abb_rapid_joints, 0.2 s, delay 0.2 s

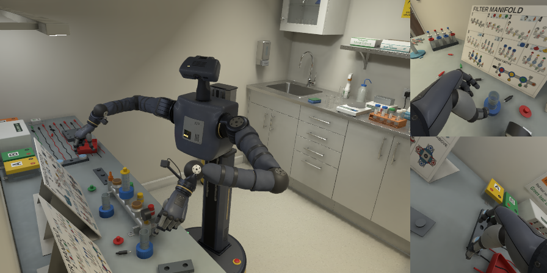R joints 119 109 -116 123 -117 64 -146, 407 -489 76, 2 0 -100, 97 -25 2, 49, tips 15 1 125, 15 88 126, 6 43 74, -10 40 66, -21 39 59. L joints 61 60 -56 109 43 -69 98, 622 279 114, 35 -42 -84, -77 -64 0, 32, tips 15 -15 124, 15 -79 126, 7 -43 74, -10 -40 66, -21 -39 59. Torso joints 637. Base. Camera 1217 929 793, -73 -57 -38, -63 78 4
T_ROB_R: MoveAbsJ [118.6,108.5,-115.6,123.0,-116.6,63.7,-145.7], vmax, fine, tool0;
T_ROB_R: g_MoveTo 49.2;
T_ROB_R: Set_thumb [14.8,1.3,125.1];
T_ROB_R: Set_index [15.3,87.6,125.5];
T_ROB_R: Set_middle [6.1,43.3,73.9];
T_ROB_R: Set_ring [-9.8,40.3,65.7];
T_ROB_R: Set_little [-21.4,39.2,59.4];
T_ROB_L: MoveAbsJ [60.7,59.8,-56.3,109.3,42.8,-69.3,98.0], vmax, fine, tool0;
T_ROB_L: g_MoveTo 31.6;
T_ROB_L: Set_thumb [15.1,-14.5,124.4];
T_ROB_L: Set_index [14.6,-79.1,125.6];
T_ROB_L: Set_middle [6.7,-43.1,74.0];
T_ROB_L: Set_ring [-10.1,-40.1,65.9];
T_ROB_L: Set_little [-21.2,-38.8,59.4];
Set_torso [637.1];
Set_base [0.0,0.0,0.0];

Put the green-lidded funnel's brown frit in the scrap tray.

T_ROB_R: MoveAbsJ [117.1,94.3,-116.1,132.4,-121.5,68.8,-124.0], vmax, fine, tool0;
T_ROB_R: g_MoveTo 38.9;
T_ROB_R: Set_thumb [15.1,8.6,124.4];
T_ROB_R: Set_index [15.1,78.8,125.6];
T_ROB_R: Set_middle [6.1,43.3,74.0];
T_ROB_R: Set_ring [-9.8,40.2,65.4];
T_ROB_R: Set_little [-21.1,39.3,59.4];
T_ROB_L: MoveAbsJ [60.6,59.8,-56.3,109.2,42.8,-69.2,98.0], vmax, fine, tool0;
T_ROB_L: Set_thumb [15.3,-14.6,124.5];
T_ROB_L: Set_index [14.6,-79.2,125.6];
T_ROB_L: Set_middle [6.7,-43.1,74.1];
T_ROB_L: Set_ring [-10.2,-39.9,65.9];
T_ROB_L: Set_little [-20.9,-38.8,59.5];
Set_base [0.1,0.0,0.0];
